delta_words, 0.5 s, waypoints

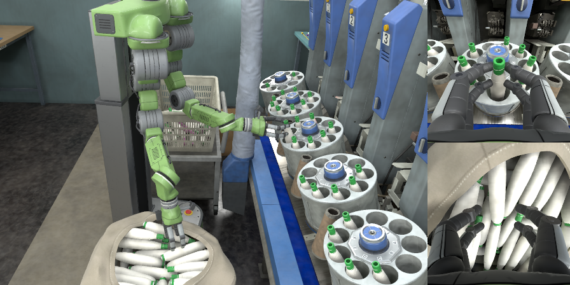R -108 947 919, 12 98 -14, 33 -17 -93, 58, tips 19 -37 146, 18 37 147, -18 37 147, -18 -37 147. L 329 683 1321, 100 7 3, 3 0 -100, 13, tips 19 14 146, 18 -15 145, -18 -18 146, -18 17 146. Base. Camera 1566, 2 50 87, 100 -3 0

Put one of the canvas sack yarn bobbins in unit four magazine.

R down 6 tipaway 0 open 1t500500500i500501500m500500500r500500500 L right 8 down 26 cw 1 close 13t500486494i500518492m500525489r500478490 B500500500
